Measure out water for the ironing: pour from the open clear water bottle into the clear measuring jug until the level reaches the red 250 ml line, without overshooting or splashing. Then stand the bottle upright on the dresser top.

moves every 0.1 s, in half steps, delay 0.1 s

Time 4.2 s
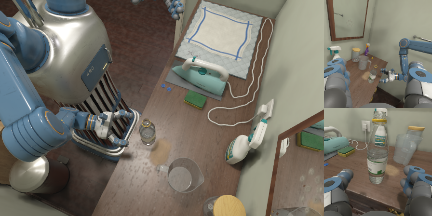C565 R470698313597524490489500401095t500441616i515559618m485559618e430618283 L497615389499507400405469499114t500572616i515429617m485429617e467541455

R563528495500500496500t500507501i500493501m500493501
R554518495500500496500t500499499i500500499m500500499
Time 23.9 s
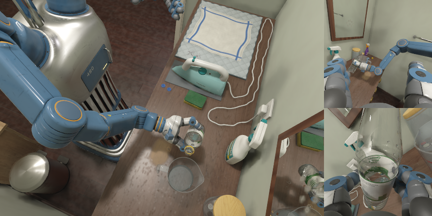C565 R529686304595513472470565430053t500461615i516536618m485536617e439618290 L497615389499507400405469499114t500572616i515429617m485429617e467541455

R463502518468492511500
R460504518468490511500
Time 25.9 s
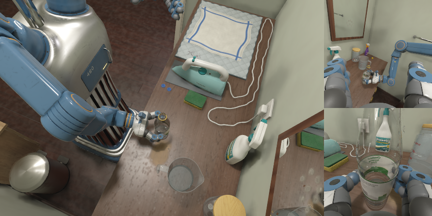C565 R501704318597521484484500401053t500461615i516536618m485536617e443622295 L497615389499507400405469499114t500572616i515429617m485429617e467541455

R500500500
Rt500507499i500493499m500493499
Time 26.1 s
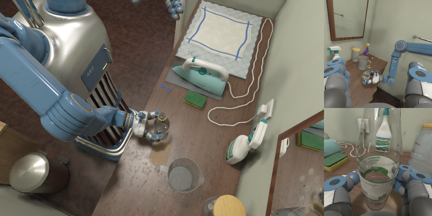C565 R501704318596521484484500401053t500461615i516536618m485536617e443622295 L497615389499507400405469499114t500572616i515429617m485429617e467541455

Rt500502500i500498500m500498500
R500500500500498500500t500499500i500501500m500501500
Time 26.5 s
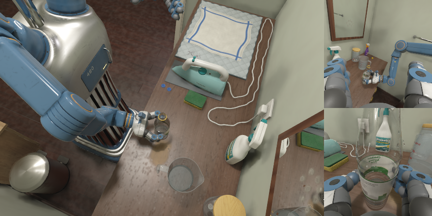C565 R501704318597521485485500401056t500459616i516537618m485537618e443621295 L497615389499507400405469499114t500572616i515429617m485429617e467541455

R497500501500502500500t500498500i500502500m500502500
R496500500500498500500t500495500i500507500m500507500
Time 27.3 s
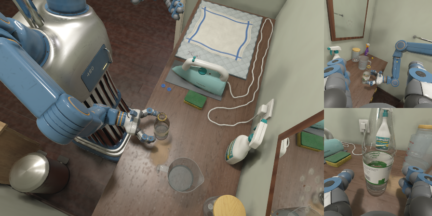C565 R489702320596523485484500401094t500440616i515557617m485557618e440620292 L497615389499507400405469499114t500572616i515429617m485429617e467541455

R424466510502500510500e457482455
R433462510503500512500e469474467
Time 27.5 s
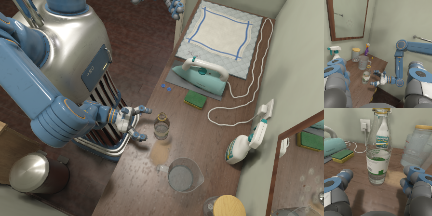C565 R480698321595526484484500401096t500440616i515558617m485558618e436619287 L497615389499507400405469499114t500572616i515429617m485429617e467541455

R449466509503500512500
R466472506502500510500
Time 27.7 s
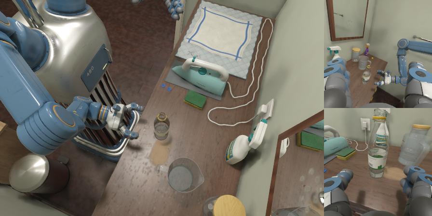C565 R473694322594531485484500401096t500440616i515558618m485558618e434615285 L497615389499507400405469499114t500572616i515429617m485429617e467541455

R483484503
hold
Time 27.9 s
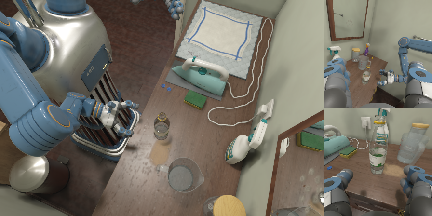C565 R470692323593534485484500401096t500440616i515558618m485558618e433613284 L497615389499507400405469499114t500572616i515429617m485429617e467541455

R498498499500500500500
hold
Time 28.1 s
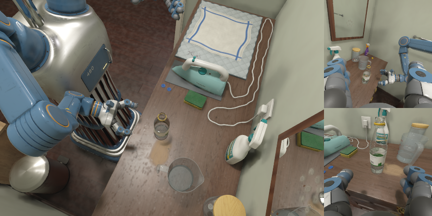C565 R470691323593534485484500401096t500440616i515558618m485558618e433613284 L497615389499507400405469499114t500572616i515429617m485429617e467541455

hold
hold
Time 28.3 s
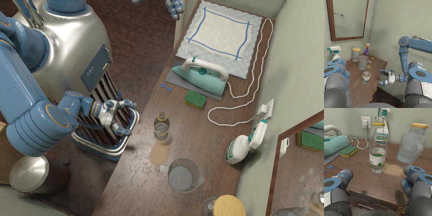C565 R470691322593534485484500401096t500440616i515558618m485558618e433613284 L497615389499507400405469499114t500572616i515429617m485429617e467541455

hold
hold
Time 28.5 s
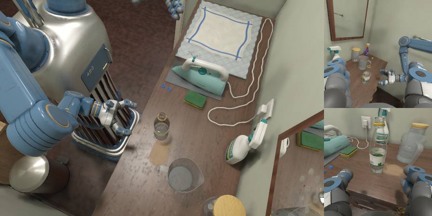C565 R470691323593534485484500401096t500440616i515558618m485558618e433613284 L497615389499507400405469499114t500572616i515429617m485429617e467541455

hold
hold
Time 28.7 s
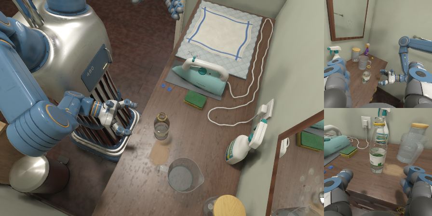C565 R470691322593534485484500401096t500440616i515558618m485558618e433613284 L497615389499507400405469499114t500572616i515429617m485429617e467541455

hold
hold
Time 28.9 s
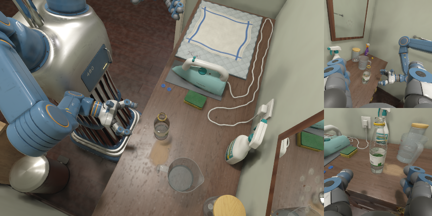C565 R470691323593534485484500401096t500440616i515558618m485558618e433613284 L497615389499507400405469499114t500572616i515429617m485429617e467541455

hold
hold
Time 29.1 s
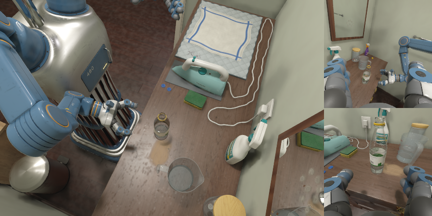C565 R470691322593534485484500401096t500440616i515558618m485558618e433613284 L497615389499507400405469499114t500572616i515429617m485429617e467541455

hold
hold
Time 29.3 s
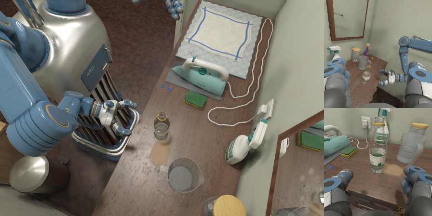C565 R470691323593534485484500401096t500440616i515558618m485558618e433613284 L497615389499507400405469499114t500572616i515429617m485429617e467541455

hold
hold
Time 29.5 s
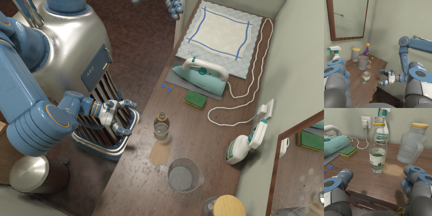C565 R470691323593534485484500401096t500440616i515558618m485558618e433613284 L497615389499507400405469499114t500572616i515429617m485429617e467541455

done
